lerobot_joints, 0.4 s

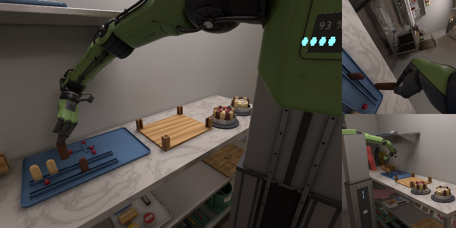R joints -53 78 38 79 2, 207 -669 1010, 55 -17 -82, 30 95 0, 0, tips 15 38 124, 16 59 125, 7 44 63, -10 42 56. Torso joints 853. Base. Camera 401 -32 1323, -74 -55 -39, -59 81 -3
{"j1.pos": -52.7, "j2.pos": 77.7, "j3.pos": 37.7, "j4.pos": 78.7, "j5.pos": 1.9, "grip.pos": 0, "thumb_x.pos": 15.3, "thumb_y.pos": 38.4, "thumb_z.pos": 124.1, "index_x.pos": 15.7, "index_y.pos": 58.8, "index_z.pos": 125.1, "middle_x.pos": 6.5, "middle_y.pos": 44.2, "middle_z.pos": 63.4, "ring_x.pos": -10.0, "ring_y.pos": 42.3, "ring_z.pos": 55.8, "t1.pos": 853.3, "forward.pos": 0.0, "left.pos": 0.0, "turn_left.pos": 0.0}

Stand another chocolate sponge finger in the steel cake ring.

{"j1.pos": -52.6, "j2.pos": 77.7, "j3.pos": 37.5, "j4.pos": 79.1, "j5.pos": 1.9, "grip.pos": 1, "thumb_x.pos": 16.1, "thumb_y.pos": 46.9, "thumb_z.pos": 121.2, "index_x.pos": 16.7, "index_y.pos": 50.0, "index_z.pos": 122.1, "middle_x.pos": 6.4, "middle_y.pos": 44.1, "middle_z.pos": 63.2, "ring_x.pos": -10.0, "ring_y.pos": 42.3, "ring_z.pos": 55.7, "t1.pos": 852.9, "forward.pos": -1.2, "left.pos": 0.0, "turn_left.pos": -0.1}
